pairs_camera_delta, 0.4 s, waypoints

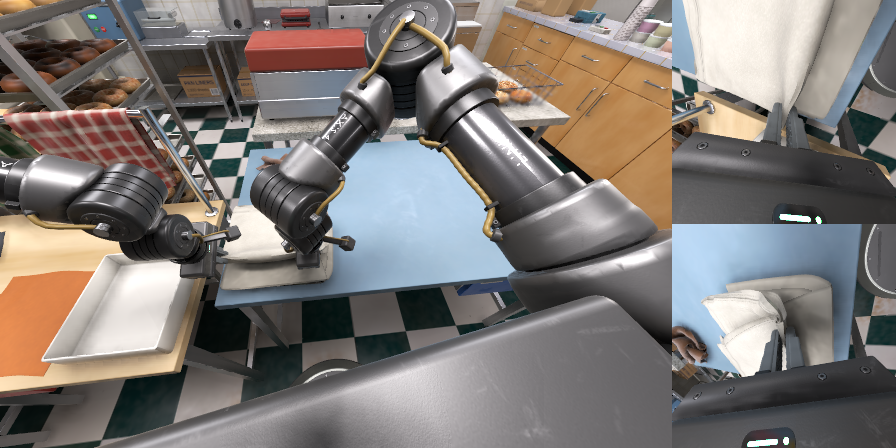R -70 67 572, -8 30 95, 10 95 -29, 7. L -283 83 558, -1 30 95, 10 95 -29, 8. Base. Head -14 52. Camera 1423, 0 -62 -78

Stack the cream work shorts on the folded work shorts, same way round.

R: position x=+2 y=+25 z=+2 rotation rx=-1.4 ry=+0.4 rz=-0.5 grip=-2 | L: position x=+1 y=+25 z=+2 rotation rx=-1.4 ry=+0.4 rz=-0.3 grip=-3 | base forward=+0 left=+0 turn_left=+0.0
